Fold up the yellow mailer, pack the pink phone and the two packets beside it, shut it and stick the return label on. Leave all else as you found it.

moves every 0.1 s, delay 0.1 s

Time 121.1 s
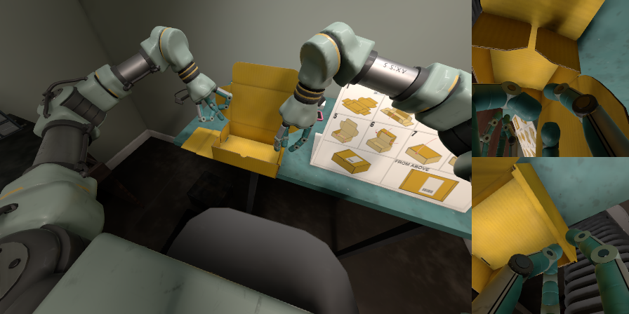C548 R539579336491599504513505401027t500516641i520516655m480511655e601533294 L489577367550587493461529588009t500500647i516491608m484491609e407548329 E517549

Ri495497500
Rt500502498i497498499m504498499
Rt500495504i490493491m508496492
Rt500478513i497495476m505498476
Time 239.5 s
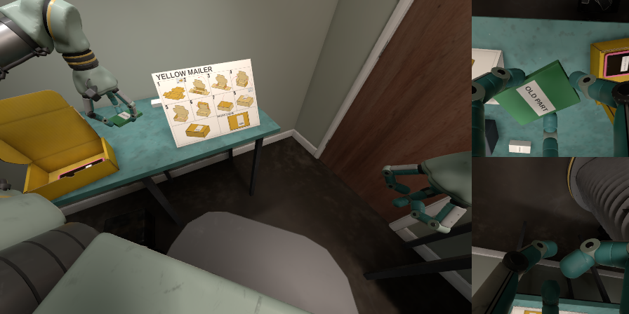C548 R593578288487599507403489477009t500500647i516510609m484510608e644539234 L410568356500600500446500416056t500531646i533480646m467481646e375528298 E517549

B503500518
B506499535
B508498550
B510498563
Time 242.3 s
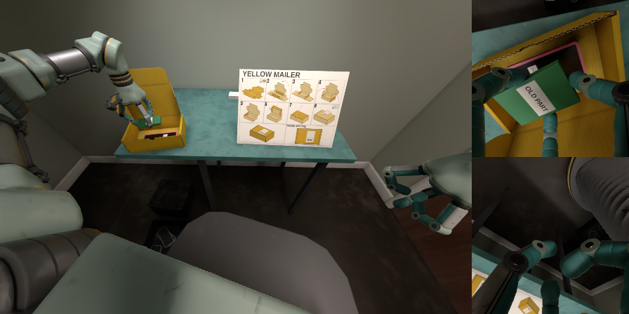C548 R593578286487599506403489477009t500500647i516510609m484510608e645539232 L411592381500600499404500473056t500531646i533480646m467481646e389530314 E517549

L500542506
L500539501
L500535499501500500500
L500528499
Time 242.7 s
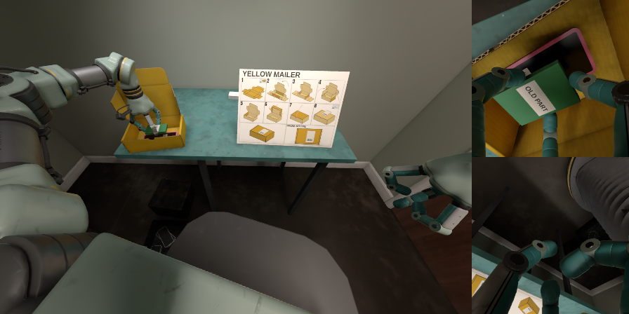C548 R593578286487599506403489477009t500500647i516510609m484510608e645539232 L411605385500600499401500484056t500531646i533480646m467481646e392536318 E517549

L500523499
L500514499
hold
hold
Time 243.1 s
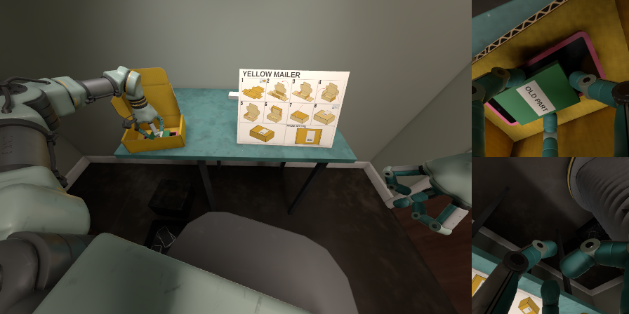C548 R593578286487599506403489477009t500500647i516510609m484510608e645539232 L411614386500600500401500484056t500531646i533480646m467481646e392540319 E517549

hold
hold
hold
L500499498
L499499498
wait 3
Lt500499500i490502498m510502498
Li497501500m504501500
Lt500501500i501500500m499500500
Lt500502500i502499500m498499500
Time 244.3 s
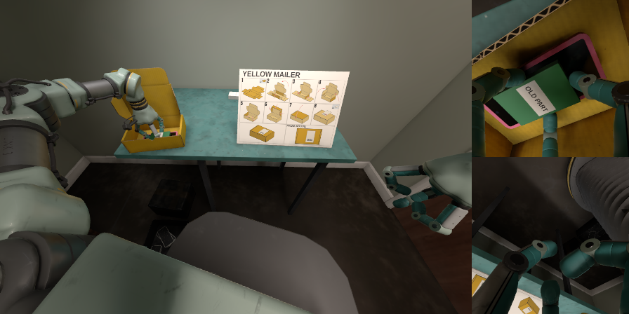C548 R593578286487599506403489477009t500500647i516510609m484510608e645539232 L411615385500600500401500484057t500532646i534480647m466480647e392541319 E517549

Lt500504500i502498500m497498500
Lt500505500i503497500m497497500
Lt500511500i508495500m492495500
Lt500510500i509495500m492495500
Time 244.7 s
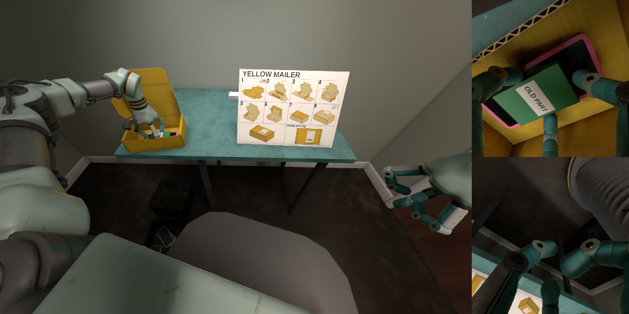C548 R593578286487599506403489477009t500500647i516510609m484510608e645539232 L411615385500600500401500484065t500536646i536478646m463479646e392541319 E517549

Li508496500m493496500
Lm500501500
Li498502500m503502500
Li495503500m504502500
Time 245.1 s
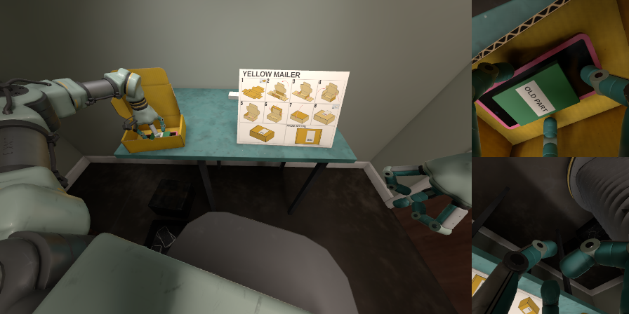C548 R593578286487599506403489477009t500500647i516510609m484510608e645539232 L411615385500600500401500484081t500545646i544474646m457475647e392541319 E517549

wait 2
Lm501501500
Li499501500
hold
L500488499
L500470499i498501500e502484499
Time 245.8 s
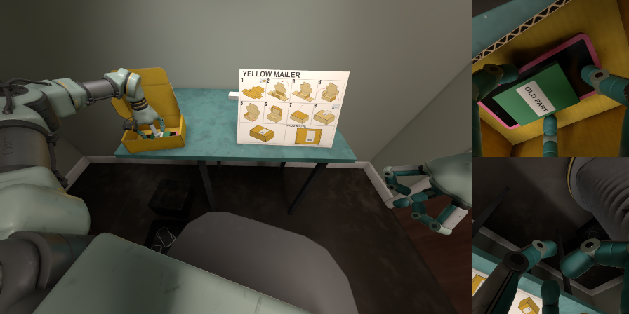C548 R593578286487599506403489477009t500500647i516510609m484510608e645539232 L411615385500600500401500484076t500545646i540477647m460477647e392541319 E517549

L503454495
L508447486i499500500
L517451475
L526459464
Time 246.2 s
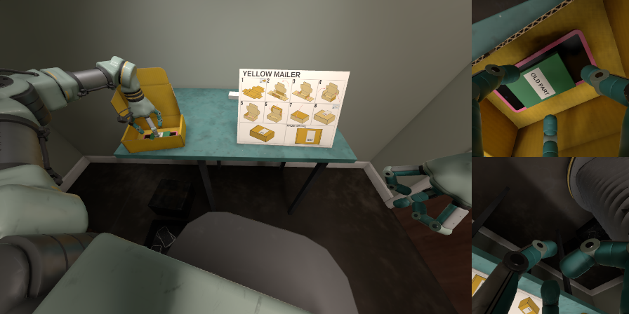C548 R593578286487599506403489477009t500500647i516510609m484510608e645539232 L411604384500600500401500484074t500545646i539478647m460477647e391535317 E517549

L537468462500498500500i501500500
L548476468500495500500
L557481478500492500500
L564485488499491500500
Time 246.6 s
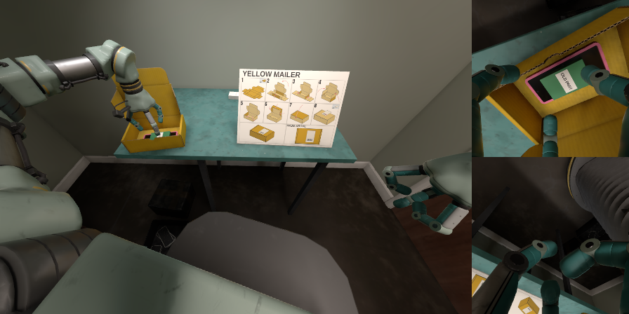C548 R593577286487599506403489477009t500500647i516510609m484510608e645539232 L421593374500600501402500482075t500545646i539478647m460477647e387530312 E517549

L566488493499490500500
L567489496499490500500e536487527
L556491496500491500500
L537493497
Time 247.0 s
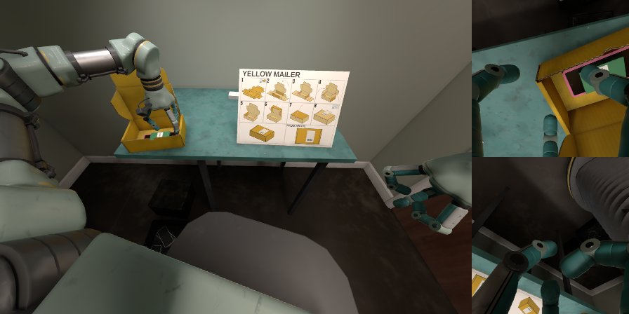C548 R593578287487599506403489477009t500500647i516510609m484510608e645539232 L441589371500600500404500472075t500545646i539478647m460477647e394527318 E517549

L517496497500497499500
hold
hold
hold
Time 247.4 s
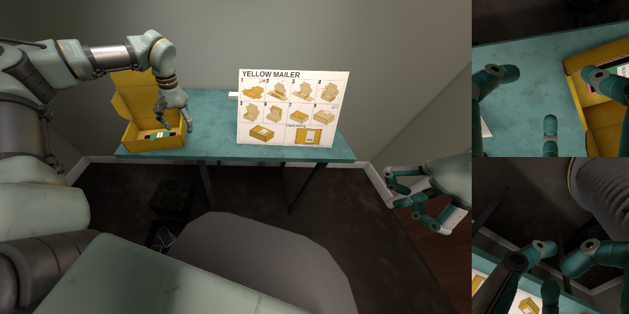C548 R593578286487599506403489477009t500500647i516510609m484510608e644539232 L451588370500600500406500467075t500545646i539478647m460477647e399525322 E517549

hold
hold
L500499499 B502501499
B508503495
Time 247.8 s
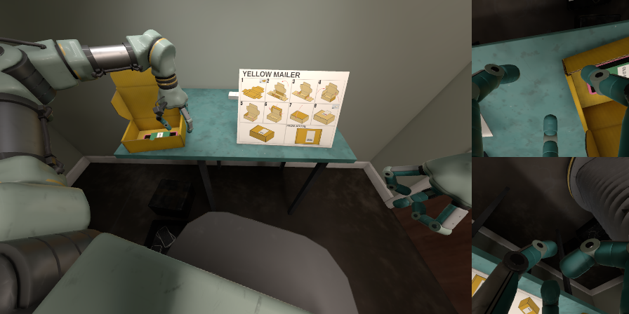C548 R593578286487599506403489477009t500500647i516510609m484510608e645539232 L451588370500600500406500467075t500545646i539478647m460477647e399525321 E517549

B518506488
B528508481
B538511476
B545513471
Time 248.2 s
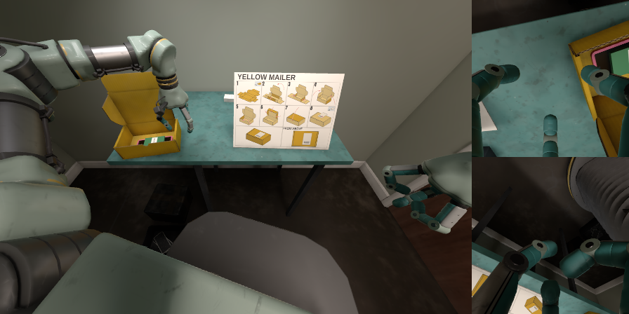C548 R593578287487599507403489477009t500500647i516510609m484510608e645539233 L451588372500600500406500467075t500545646i539478647m460477647e399525321 E517549

B552516467
B556516463
B558517462
B559517461
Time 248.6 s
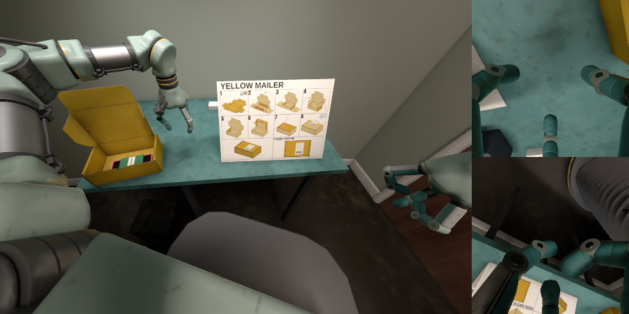C548 R593578287487599506403489477009t500500647i516510609m484510608e645539231 L451588371500600500406500467075t500545646i539478647m460477647e399525317 E517549

B558517462
B556516463
B550515467
B544513471
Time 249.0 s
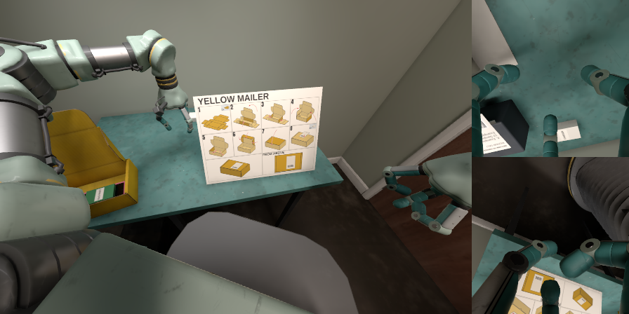C548 R593578286487599506403489477009t500500647i516510609m484510608e645539230 L451588370500600500406500467075t500545646i539478647m460477647e398525317 E517549

B536511476
B528508481
B518506488
hold
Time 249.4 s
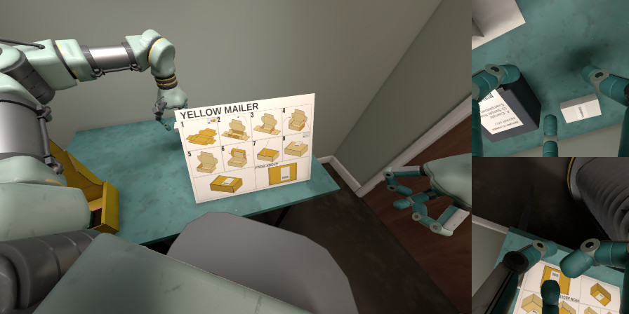C549 R593578286487599506403489477009t500500647i516510609m484510608e645539230 L450588370500600500406500467075t500545646i539478647m460477647e398525319 E517549

hold
hold
hold
hold
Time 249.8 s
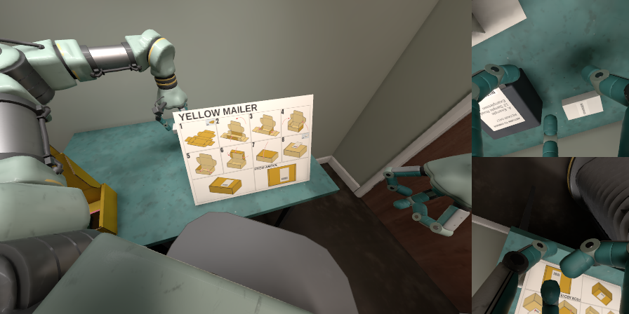C548 R593577286487599507403489477009t500500647i516510609m484510608e645539232 L450587370500600500406500467075t500545646i539478647m460477647e399525322 E517549

hold
hold
hold
hold
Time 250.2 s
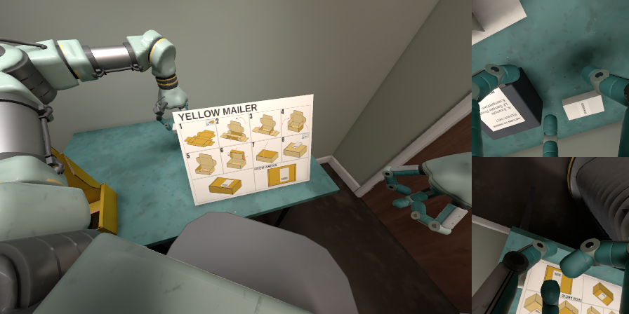C548 R593578286487599506403489477009t500500647i516510609m484510608e645539232 L451588370500600500406500467075t500545646i539478647m460477647e399525321 E517549

hold
hold
hold
L490506519501503500500t500503500i503498500m497498500
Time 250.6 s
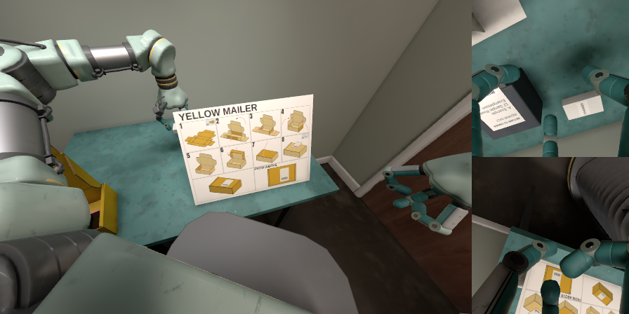C548 R593578286487599506403489477009t500500647i516510609m484510608e645539232 L451588371500600500406500467075t500545646i539478647m460477647e399525322 E517549

L479513538501506500500
L469519556502508501500t500503500
L466522563502509501500
L465522565503509501500
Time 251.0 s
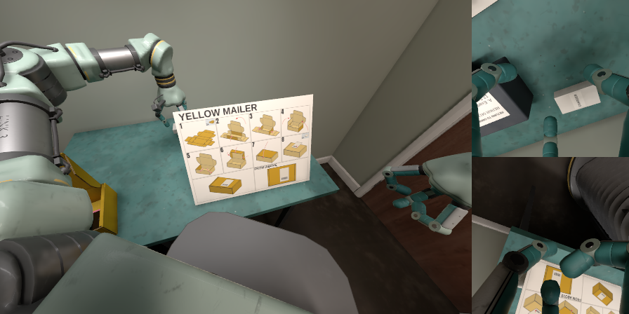C548 R593578286487599506403489477009t500500647i516510609m484510608e645539232 L445592382500600501404500473081t500548646i542476646m458476647e402527324 E517549

L467521561503509501500
L476515544
hold
L495501508
